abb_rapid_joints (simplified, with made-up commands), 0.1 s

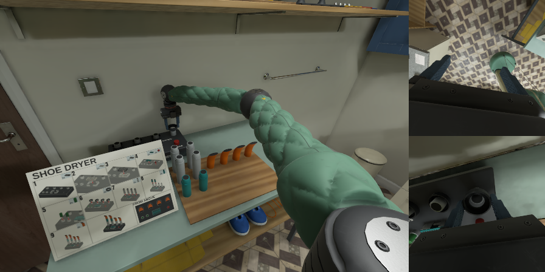R joints 87 40 -96 59 -88 82 -151, 997 -431 127, 0 0 -100, -16 -99 0, 57. L joints 20 116 -7 102 118 -98 8, 528 694 539, 0 0 -100, 0 -100 0, 110. Torso joints 678. Base. Head -35 33. Camera 135 -49 658, 68 -49 -54, -58 -81 1
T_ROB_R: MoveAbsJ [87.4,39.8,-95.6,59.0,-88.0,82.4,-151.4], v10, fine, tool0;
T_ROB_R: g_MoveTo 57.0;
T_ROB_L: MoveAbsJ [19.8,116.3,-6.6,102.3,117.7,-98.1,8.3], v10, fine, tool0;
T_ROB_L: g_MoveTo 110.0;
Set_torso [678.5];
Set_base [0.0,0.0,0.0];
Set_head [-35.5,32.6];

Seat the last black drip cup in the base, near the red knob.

T_ROB_R: MoveAbsJ [87.4,40.1,-95.6,59.4,-88.0,82.3,-151.3], v20, fine, tool0;
T_ROB_R: g_MoveTo 46.4;
Set_head [-35.4,32.6];
